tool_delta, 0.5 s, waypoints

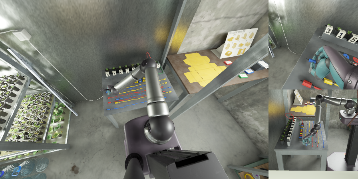R -275 843 490, -38 92 -9, -23 0 97, 2, tips 18 34 106, 19 57 108, 7 45 64, -10 42 57, -22 41 52. Base. Head -12 58. Camera 854, 0 85 53, 100 0 0

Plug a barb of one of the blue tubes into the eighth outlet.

R505486401485483529498t501516492i503483491m500500499r499500500l500501499
